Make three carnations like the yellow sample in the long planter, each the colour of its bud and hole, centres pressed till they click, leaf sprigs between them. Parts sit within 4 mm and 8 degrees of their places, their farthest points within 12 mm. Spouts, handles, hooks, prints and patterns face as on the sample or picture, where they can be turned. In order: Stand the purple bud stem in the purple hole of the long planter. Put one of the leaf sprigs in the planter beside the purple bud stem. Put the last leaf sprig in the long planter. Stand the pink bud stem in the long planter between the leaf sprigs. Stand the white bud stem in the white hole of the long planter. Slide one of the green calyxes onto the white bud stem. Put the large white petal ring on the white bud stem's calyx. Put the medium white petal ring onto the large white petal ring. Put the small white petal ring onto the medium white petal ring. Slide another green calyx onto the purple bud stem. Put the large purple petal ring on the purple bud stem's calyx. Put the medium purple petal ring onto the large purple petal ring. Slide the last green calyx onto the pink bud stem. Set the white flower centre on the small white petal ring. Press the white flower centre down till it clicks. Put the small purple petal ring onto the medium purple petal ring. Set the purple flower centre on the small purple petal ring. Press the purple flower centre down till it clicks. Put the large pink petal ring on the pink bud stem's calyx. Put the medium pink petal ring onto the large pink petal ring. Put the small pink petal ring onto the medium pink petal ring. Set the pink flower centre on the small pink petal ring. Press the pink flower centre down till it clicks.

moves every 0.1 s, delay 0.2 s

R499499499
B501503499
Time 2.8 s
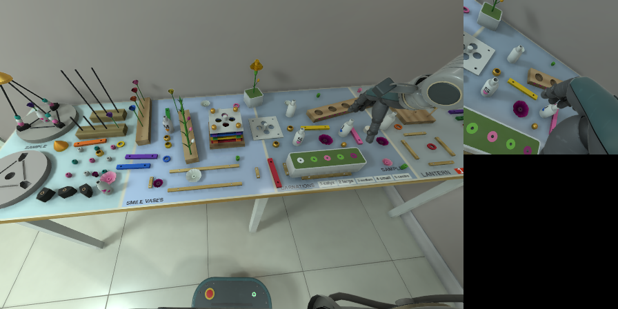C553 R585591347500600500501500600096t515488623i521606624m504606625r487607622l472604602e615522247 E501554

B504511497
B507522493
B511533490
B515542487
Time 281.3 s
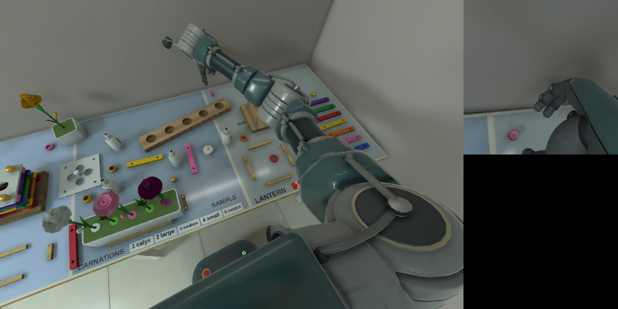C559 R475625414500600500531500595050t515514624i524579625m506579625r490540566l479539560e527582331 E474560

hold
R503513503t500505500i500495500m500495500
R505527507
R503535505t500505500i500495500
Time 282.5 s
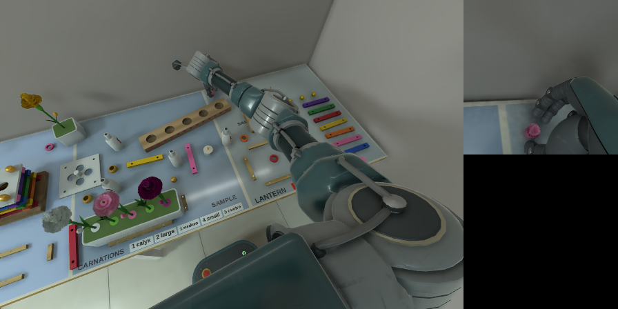C559 R476647417500600500531500595027t515525624i524566625m506567625r490540566l479539560e522588328 E474560

Rt500505500i500495500m500496500
Rt500504500i500495500m500495500
Rt500504500i500495500m500496500
Rt500505500i500495500m500495500
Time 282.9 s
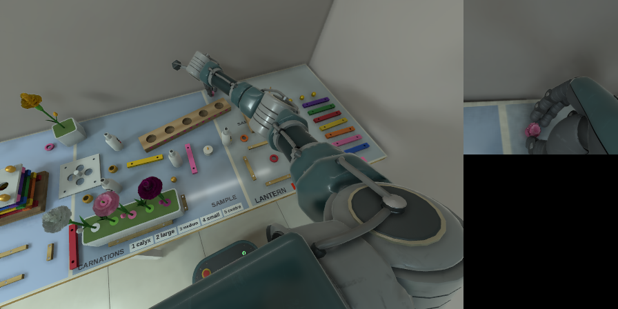C559 R476646417500600500531500595016t515531625i524561625m506562625r490540566l479539560e522588328 E474560

Rt500500499i499500500m500495500
Rt500499500m500495500
Rt500506498i499496499m500499499r500500499l500500499
R500498498m500501499r500500498l500500498
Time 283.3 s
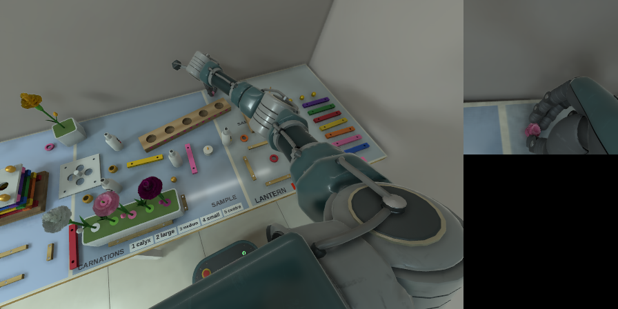C559 R476646417500600500531500595014t515530625i524560626m506558626r490540566l479539560e522588328 E474560

R500489498r500500497l500500497e503494504
R499478496500499500500t501506499i499497499m500499499
R494470484500493500500
R488468468500486500500r500501498l500501499
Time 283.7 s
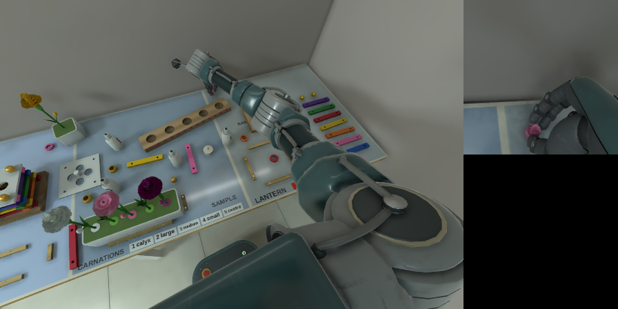C559 R476642416500600500530500595013t514532624i524559626m506559625r490540563l478539557e524586329 E474560

R485472457500483500500
R483478452500482500500
R482482450499482500500
R481483450499482499500e517501497
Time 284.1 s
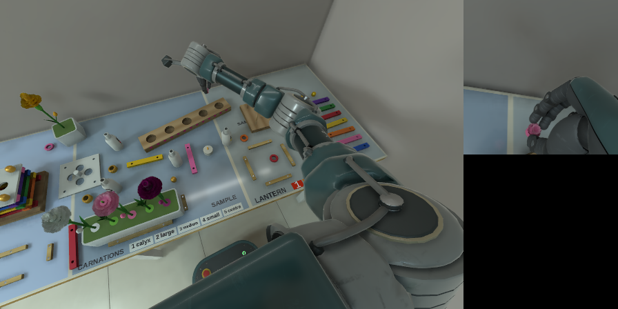C559 R470630400499600501507499600013t514532625i524559626m506559625r490541562l478540556e537589328 E474560

R481482450499483499500e513499499
R481480450499483500500
R482479451499482500500
R482478451500482500500
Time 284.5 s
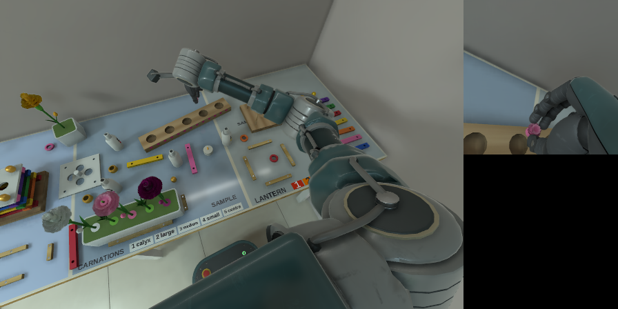C559 R462621379500600500482500598013t514532625i524559626m506559625r490541562l478540556e543589327 E474560

R482478452500482500500
R482477452499483500500
R482476453499483500500
R482476453499482500500e491493505
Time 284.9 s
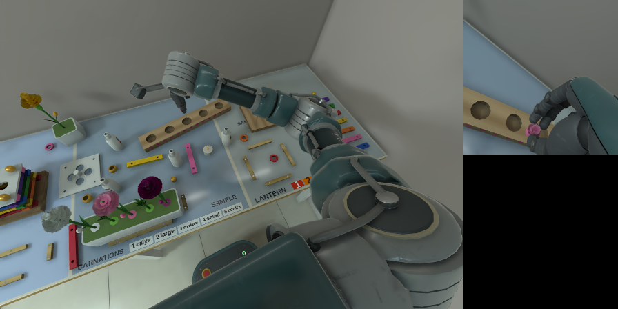C559 R453610357500600500454499589013t514532625i524559626m506559625r490541562l478540556e543589328 E474560

R482477452500482500500e488492505
R482477452500483500500
R482478452500483499500
R482478452500483499500t502505499i500496499
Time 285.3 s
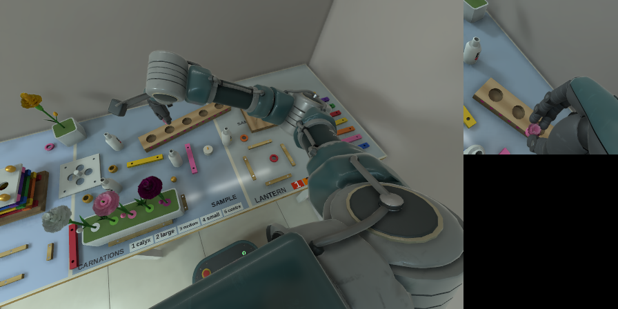C559 R446602339499600500435499576013t514532625i524559626m506559625r490541562l478540556e538586330 E474560

R482480451499483500500
R482481451499482500500
R482483450500482500500
R481486450500483500500
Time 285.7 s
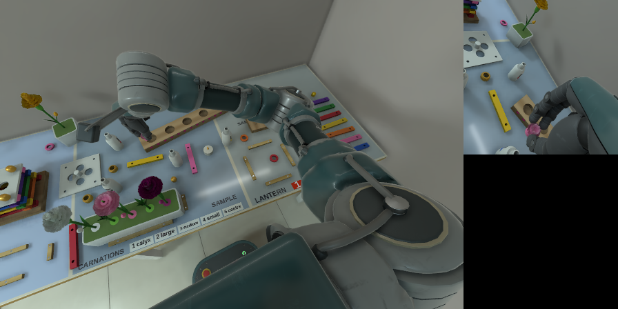C559 R439593318500600500417500556013t515532625i524559626m506559625r490541562l478540556e526584331 E474560

R481489449500483500500
R481492449500483500500e469486499
R481498449500483500500e475474504
R483503454499484500500e478475502
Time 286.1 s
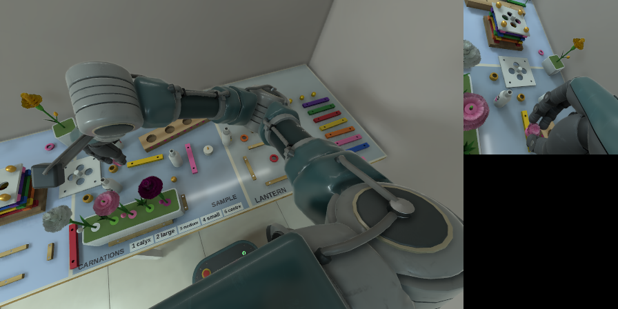C559 R430588297500600501405500532013t515532625i524559626m506559625r490541562l478540556e512580330 E474560

R490505471499490500500e488489500
R496504489
hold
R500501500
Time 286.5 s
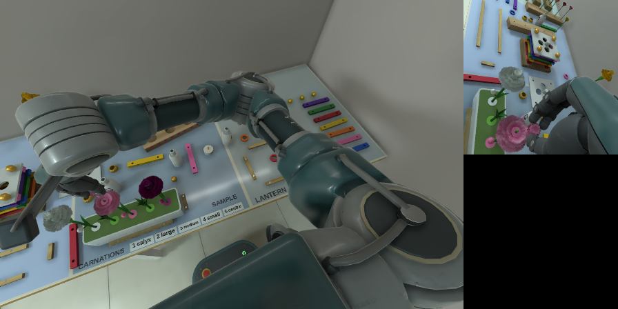C559 R426589284500600500402500517013t515532625i524559626m506559625r490541562l478540556e506574331 E474560

hold
hold
hold
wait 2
R499501499
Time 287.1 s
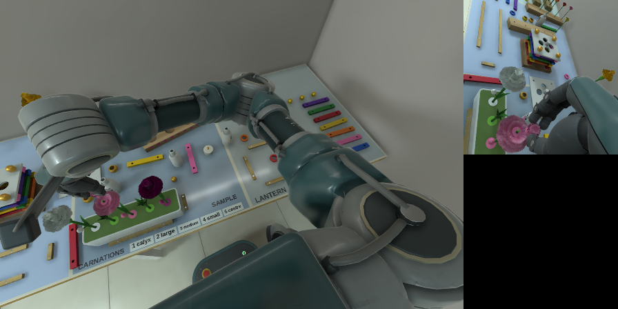C559 R425590284500600500402500518013t515532625i524559626m506559625r490541562l478540556e506574331 E474560

hold
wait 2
R499504496498500502500
R499508493497500505500
R500510494498500504500
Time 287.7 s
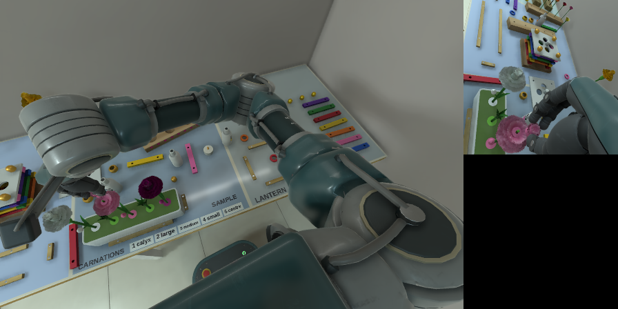C559 R425590284499600499402499518013t515532625i524559626m506559625r490541562l478540556e506576331 E474560

R500509496
R499509498
R499508499
R499505499
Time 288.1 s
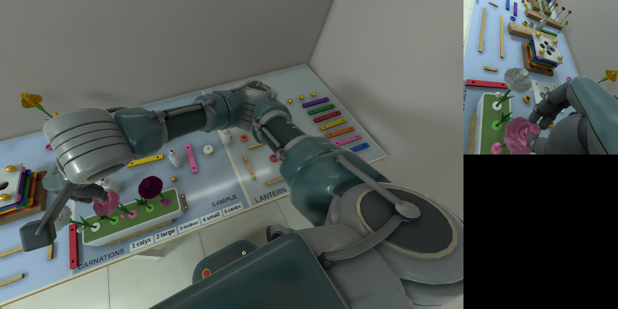C559 R425594283495600497402495518013t515532625i524559626m506559625r490541562l478540556e509580330 E474560

hold
hold
R500501498t501504499i499497499m500499500
R500502499t500501500i500499500m500499500
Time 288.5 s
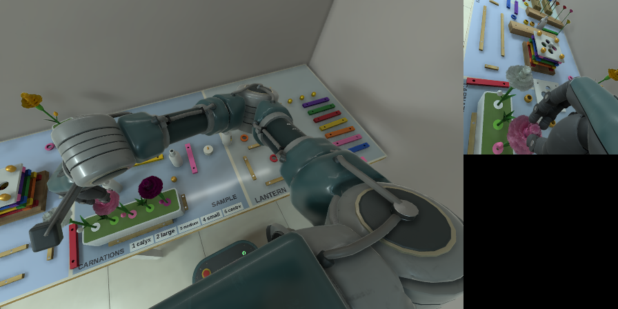C559 R425596283495600497402495518013t515532625i524559626m506559625r490541562l478540556e509580330 E474560

Rt500499500i500501500m500501500
Rt500498500i500502500m500502500
Rt500498500i500502500m500503500
R499498498t500497500i500503500m500503500
R500491497502500497500t500498500i500505500m500503500r500500501l500500501
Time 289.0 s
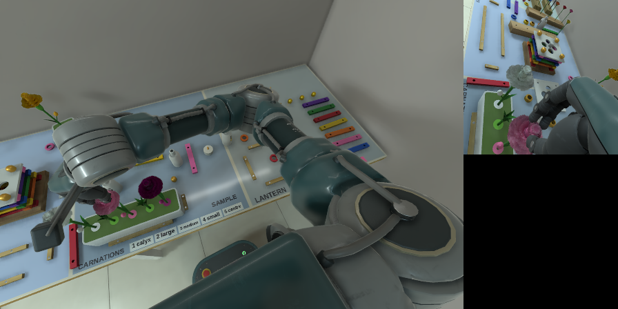C559 R425596283495600497402496518016t515530625i524561626m506561625r490541562l478540556e510581330 E474560

R500486496504500495500t500499500i499503500r500500502l500500502
R499490496t500501499i499501499l501499502
R499497497501500498500t500501500r500500502l501499502
Rr500500502
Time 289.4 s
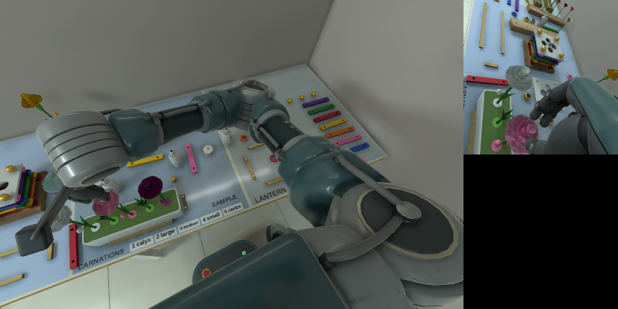C559 R425592282499600500402499518021t515528625i524565626m506564625r490541563l478540558e505576330 E474560

Rl500500501
R500500499t500503500i500498500m500497500r500500502l500500501
Rt500506500i500496500m500495500
hold
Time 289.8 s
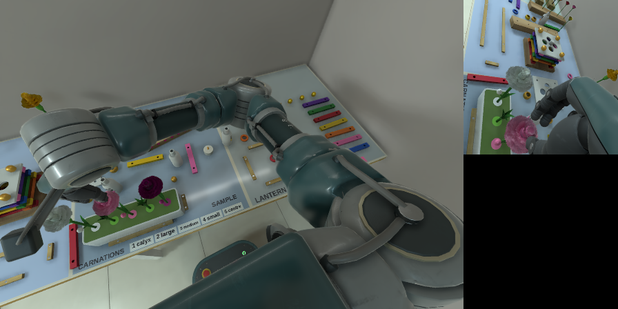C559 R425592282500600500402500518018t515530625i523563625m506563625r490541566l479539559e504576330 E474560

Rt500505500i500496500m500495500
Rt500505500i500496500m500495500
Rt500505500i500496500m500495500
Rt500505500i500496500m500495500
